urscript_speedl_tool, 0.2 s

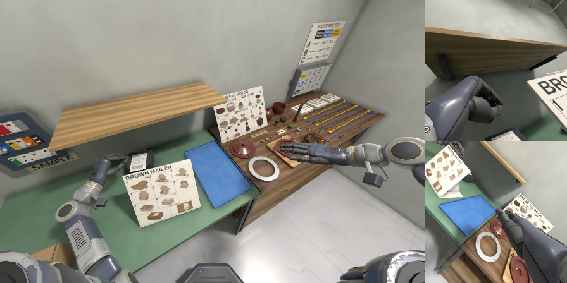R 335 427 312, -12 99 12, -70 -17 70, 29, tips 55 104 74, 27 143 97, 4 153 101, -18 145 98, -40 121 88. L -388 486 407, 39 42 82, 13 86 -50, 0, tips 15 -40 124, 21 -51 126, 4 -50 125, -12 -52 121, -28 -54 109. Base. Head 0 43. Camera 671, 0 68 73, 100 0 0

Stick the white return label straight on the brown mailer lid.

speedl(in_tool([-0.001, -0.001, 0.000, 0.00, 0.00, 0.00]), a=5) # right
rq_move(176) # right
set_thumb([-0.001, -0.003, 0.000]) # right
set_index([0.000, 0.000, 0.000]) # right
set_middle([0.000, 0.000, 0.000]) # right
set_ring([0.000, 0.000, 0.000]) # right
set_little([0.000, 0.000, 0.000]) # right
speedl(in_tool([-0.098, 0.143, -0.002, 0.00, 0.00, 0.00]), a=5) # left
rq_move(196) # left
set_thumb([-0.002, 0.066, 0.003]) # left
set_index([0.005, -0.069, 0.001]) # left
set_middle([0.000, -0.054, 0.000]) # left
set_ring([0.000, -0.052, -0.002]) # left
set_little([0.002, -0.052, -0.002]) # left
set_base([0.000, 0.000, 0.00])
set_head([0.00, 0.00])
